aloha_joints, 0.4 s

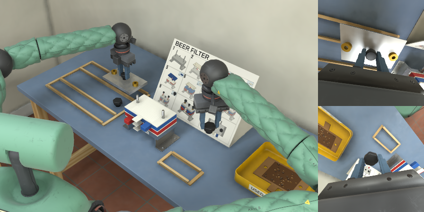R joints 117 69 -95 124 -70 101 -150, 583 -346 214, 0 0 -100, -45 89 0, 40. L joints 103 29 -99 79 101 -89 25, 918 114 102, 0 0 -100, -42 -91 0, 29. Torso joints 465. Camera -460 -528 1145, 73 26 -63, 32 -95 -1
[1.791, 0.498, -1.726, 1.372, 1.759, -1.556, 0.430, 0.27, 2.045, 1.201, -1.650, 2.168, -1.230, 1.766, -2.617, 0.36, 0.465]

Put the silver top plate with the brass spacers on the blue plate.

[1.871, 0.479, -1.687, 1.477, 1.823, -1.615, 0.558, 0.17, 2.046, 1.199, -1.650, 2.165, -1.229, 1.767, -2.617, 0.25, 0.463]
